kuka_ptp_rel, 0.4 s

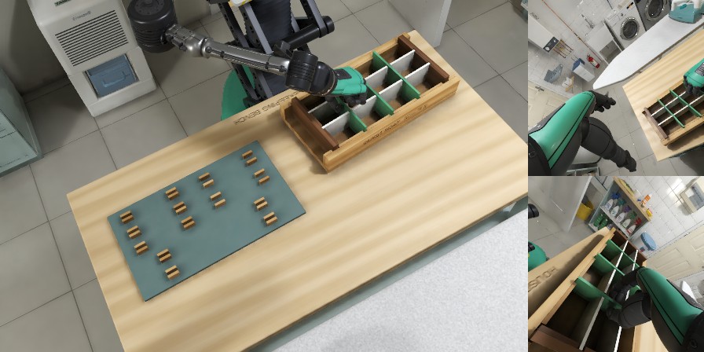R joints 103 45 -94 84 126 -65 -64, 549 -113 72, 6 5 -100, -7 100 4, 15, tips 15 32 125, 23 62 125, 7 62 125, -10 41 65, -21 39 59. L joints 133 46 -72 102 90 -105 56, 457 149 385, 0 0 -100, -100 0 0, 96, tips 15 12 123, 21 -106 124, 4 -106 125, -13 -107 122, -28 -104 102. Torso joints 205. Camera 1148 -562 1038, -48 18 -86, 50 86 -9

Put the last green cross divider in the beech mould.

R: PTP_REL {A1 7.13, A2 1.90, A3 0.88, A4 4.10, A5 2.19, A6 -3.95, A7 5.72}
R: GRIP(51.3)
R: SET_thumb({thumb_x -0.1, thumb_y -18.2, thumb_z -1.0})
R: SET_index({index_x 0.0, index_y 17.9, index_z 0.0})
R: SET_middle({middle_x 0.0, middle_y 16.9, middle_z 0.0})
R: SET_ring({ring_x 0.0, ring_y -1.1, ring_z 0.6})
